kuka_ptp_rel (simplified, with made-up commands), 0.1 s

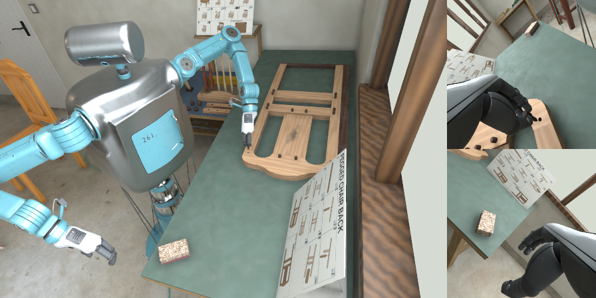R joints 108 121 -111 136 84 -51 -10, 292 -401 166, 0 0 -100, 91 42 0, 64, tips 15 7 124, 21 86 125, 5 86 125. L joints 41 96 -70 130 -90 27 149, 304 313 89, -1 0 -100, -56 83 1, 3, tips 15 -36 124, 25 -55 125, 6 -53 125. Torso joints 341. Base. Camera 910 -436 896, -54 53 -65, 77 63 -13

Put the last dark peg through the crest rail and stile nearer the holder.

R: PTP_REL {A1 0.01, A2 -0.06, A3 -0.03, A4 -0.04, A5 -0.01, A6 0.01, A7 0.02}
L: PTP_REL {A1 0.04, A2 -0.05, A3 -0.02, A4 -0.04, A5 0.00, A6 0.05, A7 0.02}
L: GRIP(0.0)
